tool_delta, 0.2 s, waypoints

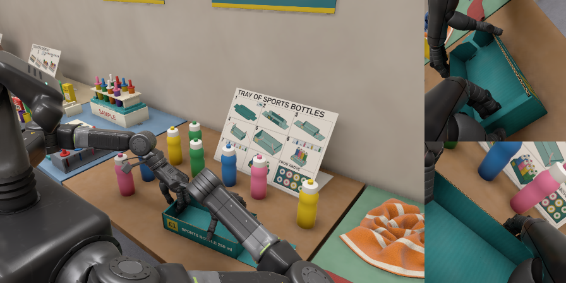R 0 649 716, 0 100 -1, 46 1 89, 96, tips 15 -27 114, 20 121 114, 4 120 117, -12 118 115, -28 111 97. L -142 658 801, 2 100 -1, -87 2 50, 4, tips 15 -40 122, 24 -59 124, 6 -60 123, -10 -41 60, -22 -41 54. Base. Camera 699, -2 48 88, 100 4 0

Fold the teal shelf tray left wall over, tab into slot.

R500500500500500500500t501500500i500499500m500500500r500499501l500500500 L500500500512500500496t501484494i498513496m499509497r500499499l500500500 B500500500
